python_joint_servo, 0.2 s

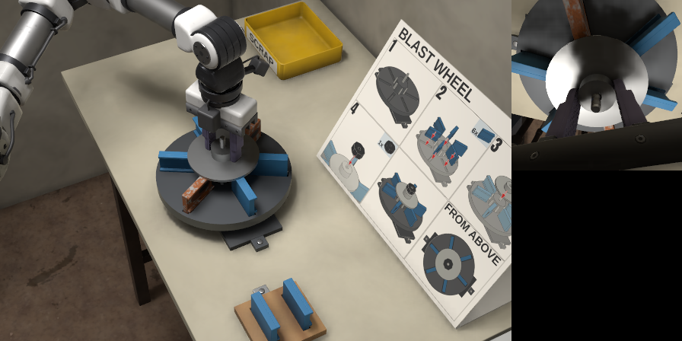R joints -47 105 77 119 70 95 -102, 627 -103 109, 0 1 -100, 47 -88 -1, 42. Torso joints 575. Base. Camera 240 -932 1036, 32 60 -73, 88 -48 0
arm.servo_j([-0.826, 1.829, 1.335, 2.082, 1.228, 1.650, -1.786])
arm.gripper.move(0.042)
torso.move(0.575)
base.move(0.000, 0.000, 0.000)

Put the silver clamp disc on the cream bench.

arm.gripper.move(0.029)
